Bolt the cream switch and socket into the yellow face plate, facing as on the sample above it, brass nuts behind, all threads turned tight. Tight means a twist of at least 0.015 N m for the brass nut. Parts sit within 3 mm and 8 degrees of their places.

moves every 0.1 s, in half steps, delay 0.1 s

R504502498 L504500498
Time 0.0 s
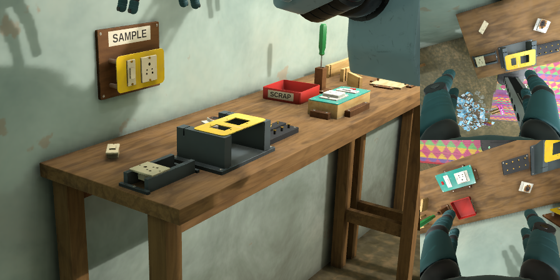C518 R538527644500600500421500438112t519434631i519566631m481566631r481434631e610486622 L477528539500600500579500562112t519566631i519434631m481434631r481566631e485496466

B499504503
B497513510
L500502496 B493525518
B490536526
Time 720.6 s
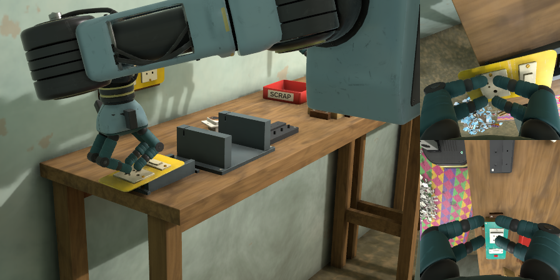C518 R565572621500600500421500561014t519485609i519515609m481515609r481485610e637519590 L464600514511599497582493557011t519514609i519487609m481487609r481513609e460534444

Lm500499500
hold
L503502503498492501500
L508500509497454499500
L512500517496412495500
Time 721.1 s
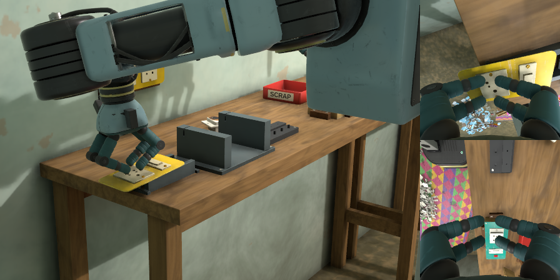C518 R565572621500600500421500561014t519485609i519515609m481515609r481485610e637519590 L464600515511599497578493563012t519514609i519486609m481486609r481514609e460534444

L513500520495378493500
L512500523494362492500
L508500523494356492500
L504500524494354492500
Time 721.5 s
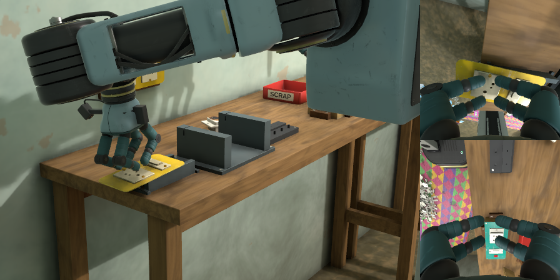C518 R565572621500600500421500561014t519485609i519515609m481515609r481485610e637519590 L466600518515599504518494598012t519514609i519486609m481486609r481514609e460536443

L500500524494354492500
L497500523494354492500
L492500521494354492500
L488500518494354492500e500502476
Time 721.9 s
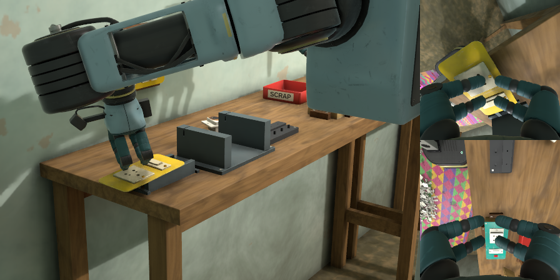C518 R565572621500600500421500561014t519485609i519515609m481515609r481485610e637519590 L465600522513598512441498581012t519514609i519486609m481486609r481514609e461538442

L484502514493352490500
L481502511494352492500
L480502504494352492500
L479502503494354492500
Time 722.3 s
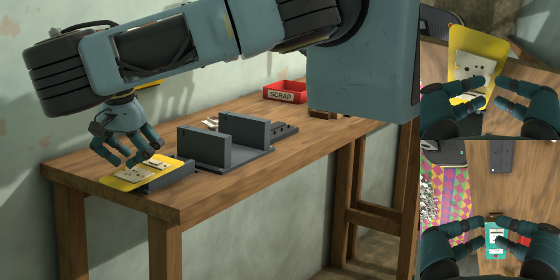C518 R565572621500600500421500561014t519485609i519515609m481515609r481485610e637518590 L462600524507598516402503522012t519514609i519486609m481486609r481514609e461539442

L481502497494354492500
L482502493494354492500
L484502488494354492500
L487504486495358493500e502506484
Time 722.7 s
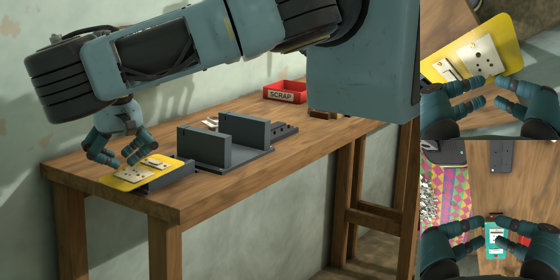C518 R565572621500600500421500561014t519485609i519515609m481515609r481485610e637518590 L458600523497599514424507436012t519514609i519486609m481486609r481514609e461541442

L493508488496386495500
L497512493497420497500
L500512496498456496500
L502508499499480498500
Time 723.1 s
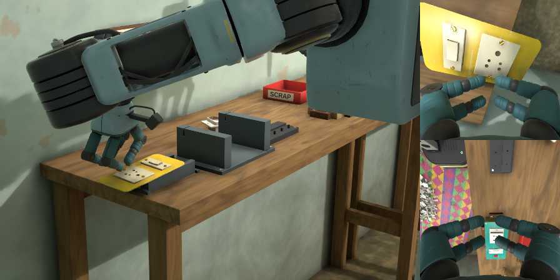C518 R565572621500600500421500561014t519485609i519515609m481515609r481485610e637518590 L456601521493599510464507407012t519514609i519486609m481486609r481514609e462542442

L502504499
hold
hold
hold
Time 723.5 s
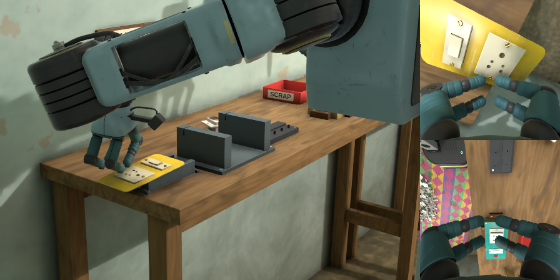C518 R565572621500600500421500561014t519485609i519515609m481515609r481485610e637518590 L456602521494599509469507405012t519514609i519486609m481486609r481514609e462542442

Lt500495500i500505500m500505500r500495500
hold
L504502498t500495500m500505500r500495500
Lt500495500i500505500m500505500r500495500
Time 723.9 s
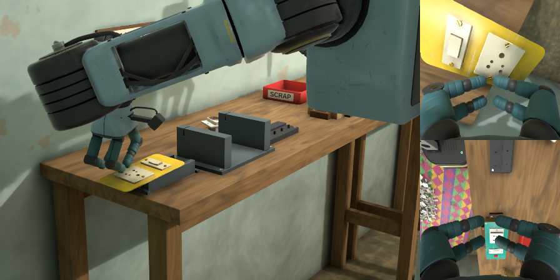C518 R565572621500600500421500561014t519485609i519515609m481515609r481485610e637518590 L456602520494599509469507405004t519510609i519489609m481490609r481510609e462542442

Lt500495500i500505500m500505500r500495500
Lm500505500r500495500
Lt500498499i500503498m500504498r500496498
Lt500494495i500509493m500510492r500490492
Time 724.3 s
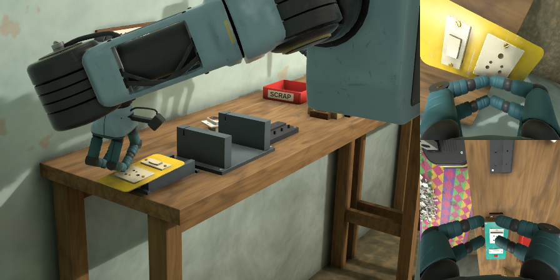C518 R565572621500600500421500561014t519485609i519515609m481515609r481485610e637518590 L456602520494599509469507405000t519506609i519493609m481494610r481507610e462542442

Lt500496497i500507496m500507495r500493495
Lt500497498i500505497m500505496r500495496
Li500506497
Lt500496497i500506496m500506496r500494496
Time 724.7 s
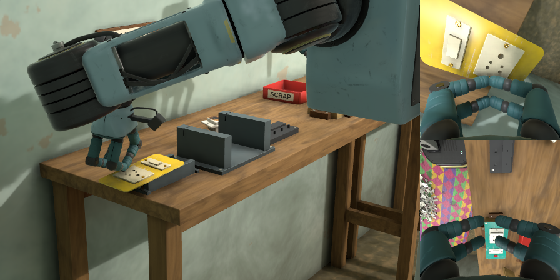C518 R565572621500600500421500561014t519485609i519515609m481515609r481485610e637518590 L456602520494599509469507405000t519505609i519493609m481494609r481506609e462542442

Li500507495m500507495
Lt500495497r500493495
Lt500495496i500508494m500508494
Lr500492494
Lt500494495i500509493m500509493r500491493
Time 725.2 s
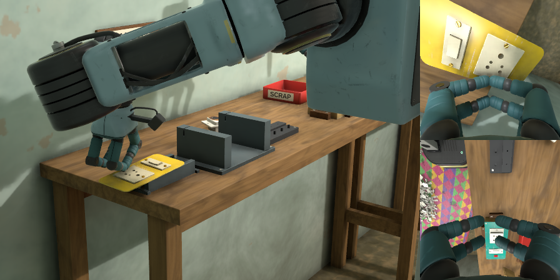C518 R565572621500600500421500561014t519485609i519515609m481515609r481485610e637518590 L456602520494599509469507405000t519505609i519493609m481495609r481506609e462542442

Li500510493
Li500510492m500510492r500490492
L503502503t500493495i500511492
L504502505i500511491m500511491r500489491
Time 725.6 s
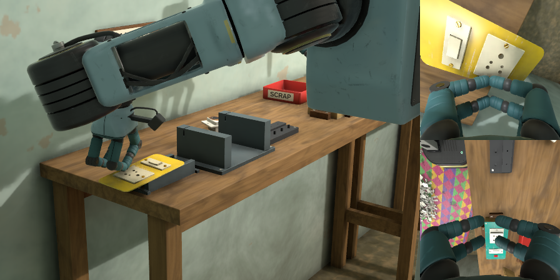C518 R565572621500600500421500561014t519485609i519515609m481515609r481485610e637518590 L456602520494599509469507405000t519505609i519493609m481495609r481505609e462542442

Lt500493494i500512491
L504502505t500492494i500512490m500512490r500488490
Li500513490
Lt500492493i500513489m500513489r500487489
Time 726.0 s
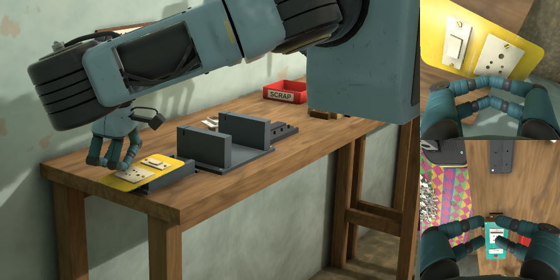C518 R565572621500600500421500561014t519485609i519515609m481515609r481485610e637518590 L457602520494599509469507405000t519505608i519493609m481495609r481505609e462542442

Lt500491493i500514488
Lm500513488r500487488
Li500515487m500514488r500486488
Lt500490492i500515486m500514487r500486487
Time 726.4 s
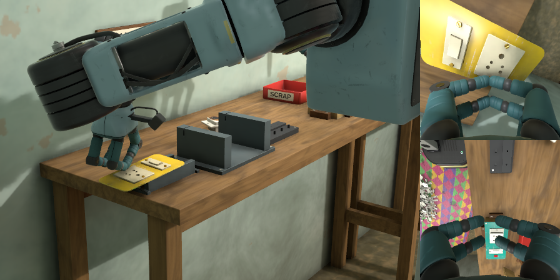C518 R565572621500600500421500561014t519485609i519515609m481515609r481485610e637518590 L457602520494599509469507405000t519505608i519493609m481495609r481505608e462542442

L506502508501524502500
L510502513502572505500t500490491i500516485m500515486r500485486
L515502520505614507500
L521502519506640508500t500489491i500517484m500516485r500484485
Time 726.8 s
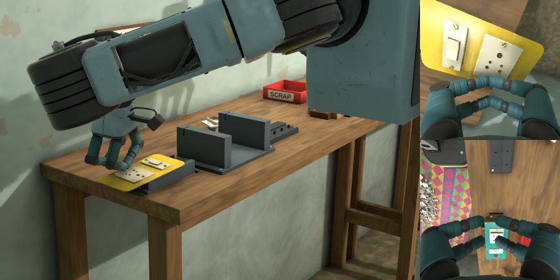C518 R565572621500600500421500561014t519485609i519515609m481515609r481485610e637518590 L457602521495599511450507414000t519505608i519493609m481495609r481505608e462541442

L525502517507652510500
L528502514508656509500
L530502509508658509500
L530502504508658508500e495484478
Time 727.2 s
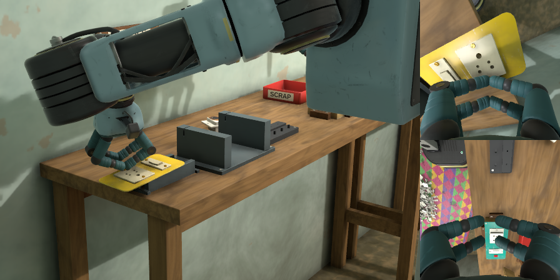C518 R565572621500600500421500561014t519485609i519515609m481515609r481485610e637518590 L461601524503599517401505489000t519505608i519493609m481495609r481505608e461540442

L530502498508658509500
L529502492507658510500
L525504487508658509500
L521504484506658508500
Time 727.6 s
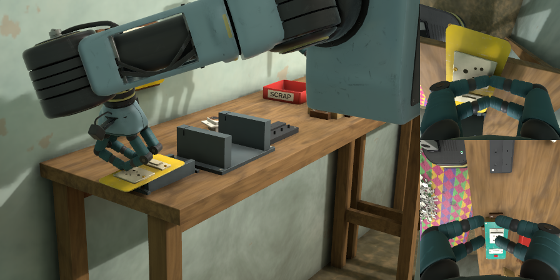C518 R565572621500600500421500561014t519485609i519515609m481515609r481485610e637518590 L464601523511598514421500561000t519505609i519493609m481495609r481505608e461538442

L516504482506658508500
L513504479506658508500
L506504478508658508500
L501504478508658508500
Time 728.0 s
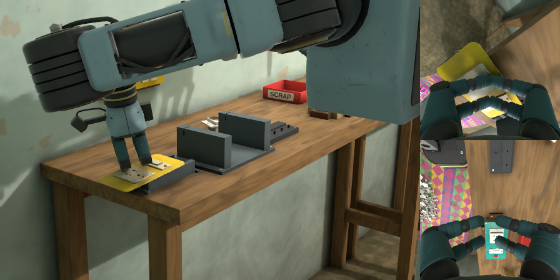C518 R565572621500600500421500561014t519485609i519515609m481515609r481485610e637518590 L466602519515599505506494600000t519506609i519494609m481495609r481505608e460536443

L496504480506658508500
L490504482506658508500
L490504487503632507500
L495504493502586504500
